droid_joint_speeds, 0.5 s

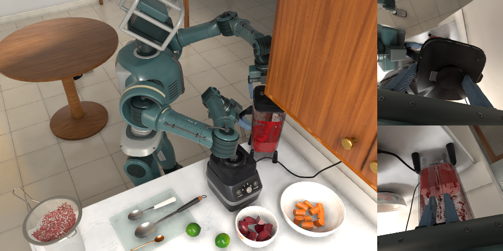R joints 87 27 -101 131 -146 97 -74, 432 -64 154, 74 -1 -67, 2 100 0, 16. L joints 111 0 -88 68 102 -96 -21, 484 -66 318, 13 -1 -99, 99 0 13, 90. Torso joints 490. Base. Camera 317 -1202 1165, -9 74 -67, 100 9 -3

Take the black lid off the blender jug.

[-0.01, 0.00, -0.01, -0.02, 0.00, -0.02, -0.01, 0.60, 0.01, 0.00, 0.01, 0.00, 0.00, -0.01, 0.00, 0.36, 0.000, 0.000, 0.000, 0.000]
